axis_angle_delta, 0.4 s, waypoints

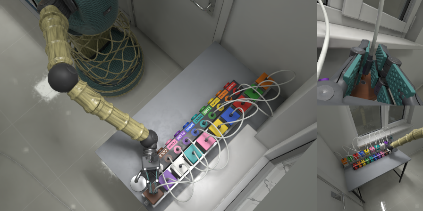R 1016 -525 207, 74 -67 3, -67 -74 1, 14. Base. Camera 1115 -548 1630, -23 22 -95, 74 67 -2

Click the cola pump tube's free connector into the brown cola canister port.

position: 0.1 0.1 -0.2; rotation: 0.64 -0.08 -0.77 0.2; gripper: 0.0
base: 0.0 0.0 0.0
